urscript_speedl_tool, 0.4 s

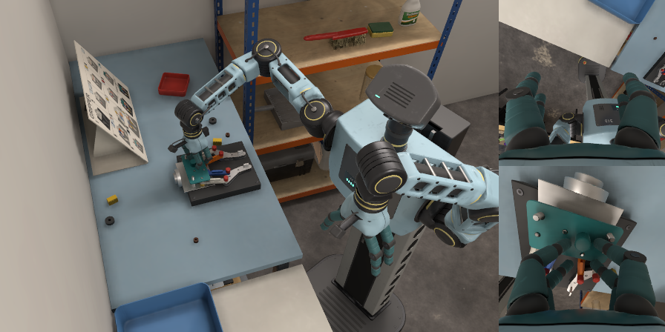R -143 1288 1127, 7 100 5, -59 0 81, 30, tips 18 -22 131, 19 24 131, -19 21 131, -19 -21 131. L 226 843 530, 0 100 0, -65 0 76, 112, tips 19 66 131, 19 -66 131, -19 -66 131, -19 66 131. Base. Camera 1375, 2 76 65, 100 -2 0

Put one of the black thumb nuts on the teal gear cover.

speedl(in_tool([-0.005, 0.000, -0.025, 0.00, 0.00, 0.00]), a=5) # right
rq_move(192) # right
set_thumb([0.000, 0.000, 0.000]) # right
set_index([0.000, 0.000, 0.000]) # right
set_middle([0.000, 0.000, 0.000]) # right
set_ring([0.000, 0.000, 0.000]) # right
speedl(in_tool([0.000, 0.000, 0.000, 0.00, 0.00, 0.00]), a=5) # left
rq_move(0) # left
set_thumb([0.000, 0.000, 0.000]) # left
set_index([0.000, 0.000, 0.000]) # left
set_middle([0.000, 0.000, 0.000]) # left
set_ring([0.000, 0.000, 0.000]) # left
set_base([0.000, 0.000, 0.000])
